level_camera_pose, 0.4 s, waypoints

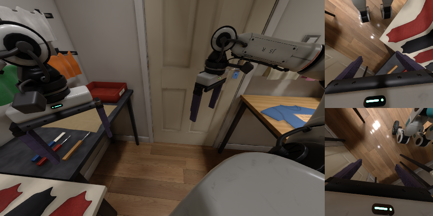R 173 277 366, 0 100 0, -77 0 -64, 128. L -232 277 201, 0 100 0, -77 0 -64, 128. Base. Head -40 35. Camera 455, 0 58 81, 100 0 0
R543569342500600500423500436128 L442569300500600500423500436128 B500500500 E500500

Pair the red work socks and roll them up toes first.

B501500603 E501500
